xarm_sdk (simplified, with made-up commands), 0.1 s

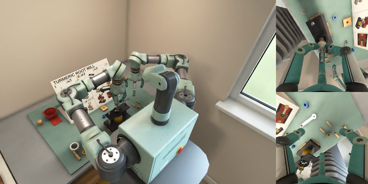R 454 -302 161, 0 0 -100, -96 -27 0, 102, tips 0 -59 147, 51 30 147, -51 30 146. L 401 -110 201, 0 0 -100, 99 14 1, 18, tips 0 17 146, 15 -8 147, -15 -8 146. Base. Camera -207 390 986, 50 -56 -67, -70 -71 6
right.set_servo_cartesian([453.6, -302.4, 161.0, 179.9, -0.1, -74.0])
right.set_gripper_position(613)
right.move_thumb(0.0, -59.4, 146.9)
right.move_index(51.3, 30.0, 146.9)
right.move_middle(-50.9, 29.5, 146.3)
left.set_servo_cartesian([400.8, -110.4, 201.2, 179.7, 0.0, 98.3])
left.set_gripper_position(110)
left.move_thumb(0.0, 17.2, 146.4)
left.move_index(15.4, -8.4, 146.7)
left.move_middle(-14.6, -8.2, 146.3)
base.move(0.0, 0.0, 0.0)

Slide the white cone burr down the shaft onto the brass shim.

right.set_servo_cartesian([453.6, -302.5, 160.9, 179.9, -0.2, -74.0])
right.move_thumb(0.0, -59.2, 147.0)
right.move_index(51.3, 29.9, 147.0)
right.move_middle(-51.0, 29.4, 146.3)
left.set_servo_cartesian([400.2, -110.3, 190.9, 179.7, 0.0, 98.3])
left.set_gripper_position(22)
left.move_thumb(0.0, 8.1, 142.3)
left.move_index(3.1, -0.9, 139.8)
left.move_middle(-4.5, -1.4, 140.3)
